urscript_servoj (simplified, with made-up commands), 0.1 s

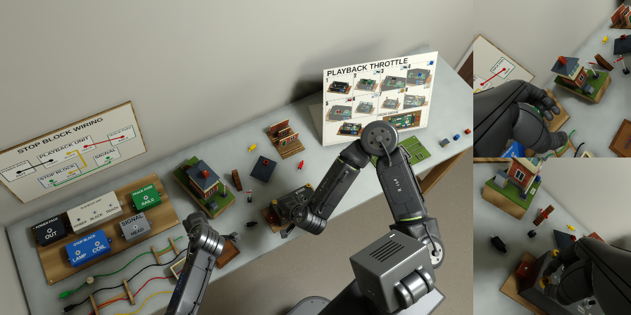R joints 120 22 -131 134 58 -73 134, 418 -89 930, 0 0 -100, 96 -27 0, 0, tips 6 31 103, 18 49 105, 6 38 58, -8 34 52, -18 35 47. L joints 134 54 -124 120 86 -54 48, 498 172 1082, 1 0 -100, -94 34 -1, 24, tips 13 -21 104, 20 -57 105, 5 -58 105, -8 -34 55, -18 -33 50. Torso joints 701. Base. Camera 130 384 2256, 36 -33 -87, -64 -76 2
right: servoj([2.0959, 0.3769, -2.2910, 2.3398, 1.0132, -1.2712, 2.3351])
right: rq_move(255)
right: set_thumb([0.006, 0.031, 0.103])
right: set_index([0.018, 0.049, 0.105])
right: set_middle([0.006, 0.038, 0.058])
right: set_ring([-0.008, 0.034, 0.052])
right: set_little([-0.018, 0.035, 0.047])
left: servoj([2.3397, 0.9427, -2.1557, 2.0889, 1.5053, -0.9366, 0.8310])
left: rq_move(180)
left: set_thumb([0.013, -0.021, 0.104])
left: set_index([0.020, -0.057, 0.105])
left: set_middle([0.005, -0.058, 0.105])
left: set_ring([-0.008, -0.034, 0.055])
left: set_little([-0.018, -0.033, 0.050])
set_torso([0.701])
set_base([0.000, 0.000, 0.0000])

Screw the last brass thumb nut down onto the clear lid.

right: servoj([2.0975, 0.3773, -2.2906, 2.3415, 1.0168, -1.2728, 2.3349])
right: rq_move(230)
right: set_thumb([0.010, 0.025, 0.104])
right: set_index([0.016, 0.054, 0.105])
left: servoj([2.3402, 0.9432, -2.1557, 2.0902, 1.5047, -0.9370, 0.8320])
left: rq_move(179)
left: set_middle([0.005, -0.057, 0.105])
left: set_little([-0.017, -0.033, 0.049])
set_base([0.000, 0.000, 0.0003])
